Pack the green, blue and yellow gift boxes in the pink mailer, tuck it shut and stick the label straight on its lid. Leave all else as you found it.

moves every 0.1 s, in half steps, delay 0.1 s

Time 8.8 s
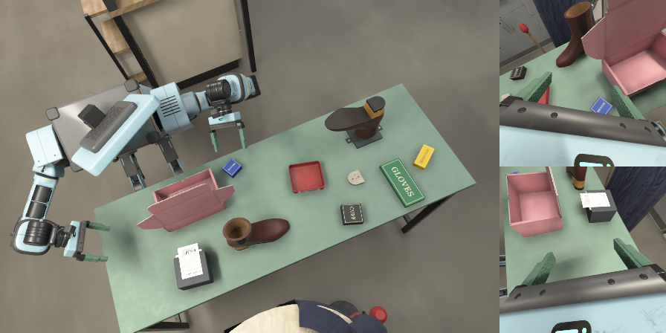C565 R348803316575566498522472406110e254822328 L454795397514558420409540514110e467823487

hold
R500496500 L500496500
R500484500e498482501 L500486502e502492490
R500470502e495466505 L500470502e503482486
R500458502498500500500e492452506 L500458500e503468488
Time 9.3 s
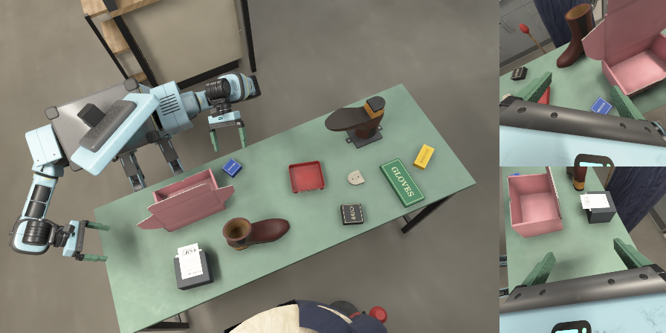C565 R348800316575566498522472406110e254821328 L454793398514558420410540514110e467822486

R500452500e495448505 L500452500500500500500e505458489
R500442500e500444502 L500444500e507452487
R500444500e501446502 L500446500e507452489
R500452500e497452505 L500454500e503458495
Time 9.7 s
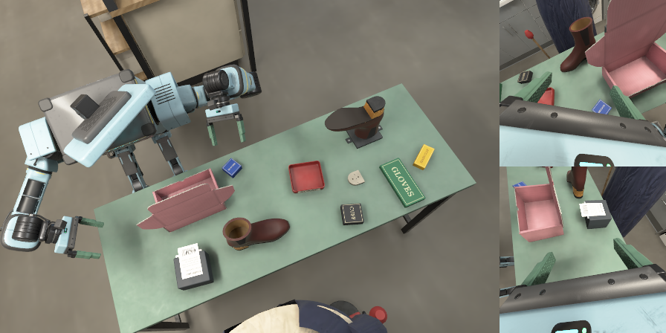C565 R347788316575566498522471407110e253809329 L454781398514558419410540514110e469813483

R500458500e497454505 L500456500498500500500e500460498
R500458500e497456505 L500456500e500460498
R500460500e497456505 L500458500e501460496
R500460500e497456505 L500460500e501460496
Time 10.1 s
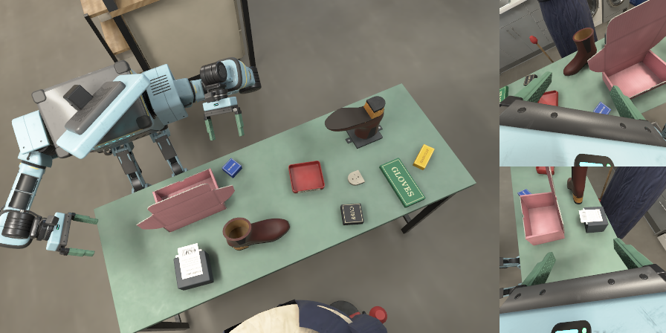C565 R348779316575566498522472407110e253798330 L454771398514557419410541513110e469804482

R498460500e497458505 L500462500e501462496
R498462500e499460506 L500464500e501464496
R500468498e496464507 L500468500e499468496
R502472499e496462509 L500470498502500500500e499470496
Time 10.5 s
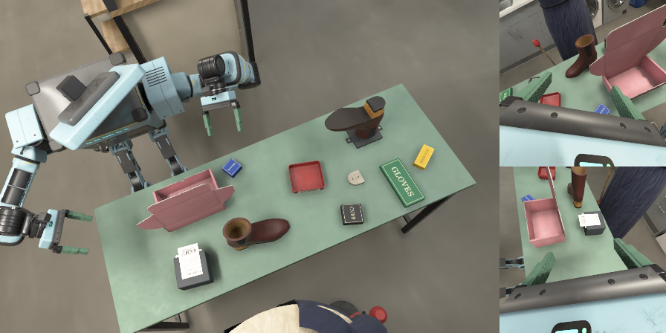C565 R347770316575566498522472407110e253789331 L454763398514557419410541513110e469796481

R500482498e493468513 L500480498e495478495
R500496498502500500500e494486509 Le497494495
hold
R500502500
